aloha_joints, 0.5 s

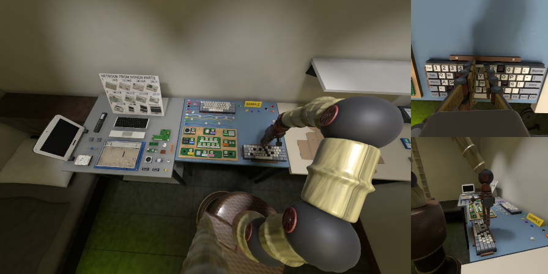R joints -4 15 41 93 1 31 -25, 549 41 76, 0 1 -100, 47 -89 -1, 14. Torso joints 249. Base. Camera 33 220 920, 40 21 -89, 46 -89 0
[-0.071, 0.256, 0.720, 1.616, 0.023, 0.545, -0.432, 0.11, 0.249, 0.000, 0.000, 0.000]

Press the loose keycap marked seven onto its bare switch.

[-0.044, 0.273, 0.736, 1.616, 0.007, 0.513, -0.374, 0.07, 0.249, 0.000, 0.000, 0.000]
